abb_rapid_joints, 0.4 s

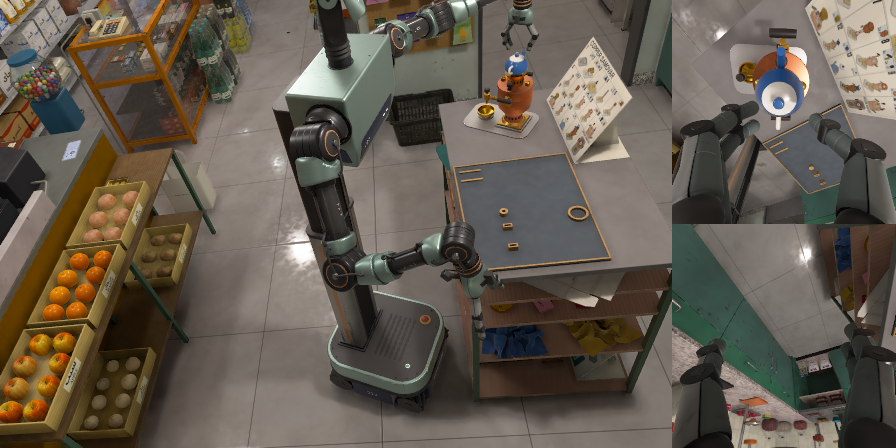R joints 14 28 110 29 -104 -81, 520 -348 1144, 29 0 -96, 0 100 0, 126, tips 0 -75 146, 12 74 147, -12 74 147. L joints 24 72 51 61 -99 130, 371 754 1215, -1 -1 -100, 98 -22 -1, 55, tips 0 37 145, 12 -35 146, -12 -35 146. Torso joints 945. Base. Camera 682 -1104 2268, -41 58 -70, 90 40 -19
T_ROB_R: MoveAbsJ [14.0,27.6,109.8,28.6,-104.3,-80.6], vmax, fine, tool0;
T_ROB_R: g_MoveTo 126.1;
T_ROB_R: Set_thumb [0.0,-74.9,145.6];
T_ROB_R: Set_index [11.5,73.7,146.7];
T_ROB_R: Set_middle [-11.5,73.7,146.7];
T_ROB_L: MoveAbsJ [24.2,72.4,51.3,61.3,-99.1,130.4], vmax, fine, tool0;
T_ROB_L: g_MoveTo 54.7;
T_ROB_L: Set_thumb [0.0,36.6,145.4];
T_ROB_L: Set_index [11.5,-35.2,146.3];
T_ROB_L: Set_middle [-11.5,-35.2,146.4];
Set_torso [945.0];
Set_base [0.0,0.0,0.0];

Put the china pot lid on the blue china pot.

T_ROB_R: MoveAbsJ [14.0,27.6,109.8,28.5,-104.4,-80.7], vmax, fine, tool0;
T_ROB_R: Set_index [11.5,73.6,146.8];
T_ROB_R: Set_middle [-11.5,73.6,146.8];
T_ROB_L: MoveAbsJ [17.9,73.8,70.4,69.0,-102.3,148.3], vmax, fine, tool0;
T_ROB_L: g_MoveTo 59.8;
T_ROB_L: Set_thumb [0.0,39.0,145.3];
T_ROB_L: Set_index [11.5,-38.2,146.2];
T_ROB_L: Set_middle [-11.5,-38.0,146.2];
Set_base [-0.1,0.1,0.0];
